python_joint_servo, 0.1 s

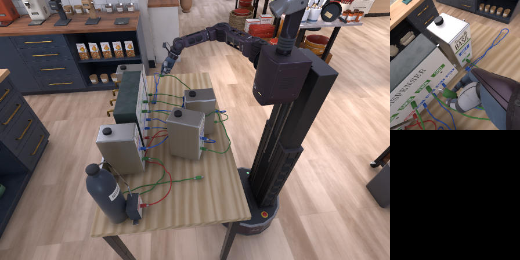R joints 92 74 -103 82 103 -45 90, 553 -392 1154, 37 75 -55, 39 -66 -64, 6, tips 14 27 104, 13 52 105, 5 38 52, -8 36 47, -19 36 43. Torso joints 851. Base. Camera 539 757 1830, -11 -69 -71, -99 16 0
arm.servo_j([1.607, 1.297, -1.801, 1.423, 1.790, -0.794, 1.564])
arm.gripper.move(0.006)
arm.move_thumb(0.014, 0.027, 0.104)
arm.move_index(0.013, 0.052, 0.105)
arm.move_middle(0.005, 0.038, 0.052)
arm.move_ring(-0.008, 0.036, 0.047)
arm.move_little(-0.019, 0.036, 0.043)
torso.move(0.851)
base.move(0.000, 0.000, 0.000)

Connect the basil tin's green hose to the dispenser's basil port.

arm.servo_j([1.618, 1.297, -1.805, 1.447, 1.761, -0.796, 1.601])
arm.gripper.move(0.000)
arm.move_thumb(0.015, 0.039, 0.100)
arm.move_index(0.015, 0.038, 0.101)
arm.move_ring(-0.009, 0.037, 0.047)
arm.move_little(-0.018, 0.036, 0.043)
base.move(0.000, 0.037, 0.027)
